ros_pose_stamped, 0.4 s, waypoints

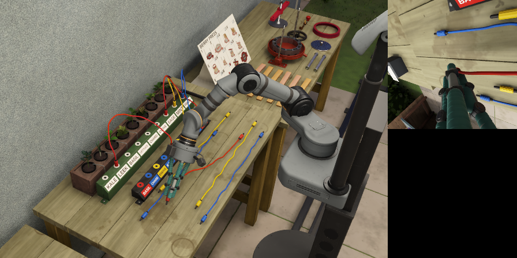R 479 415 95, -1 63 -78, 49 -68 -55, 16. Base. Camera -121 1398 1417, 35 -67 -66, -87 -49 3
pose: {position: {x: 0.4789, y: 0.4153, z: 0.0952}, orientation: {x: -0.912, y: -0.241, z: -0.079, w: 0.322}}
gripper: {position: 0.0160}
base: {forward: 0.0000, left: 0.0000, turn_left: 0.000}

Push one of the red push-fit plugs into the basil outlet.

pose: {position: {x: 0.5210, y: 0.4107, z: 0.1224}, orientation: {x: -0.888, y: -0.412, z: -0.122, w: 0.164}}
gripper: {position: 0.0065}
base: {forward: 0.0000, left: 0.0003, turn_left: 0.000}
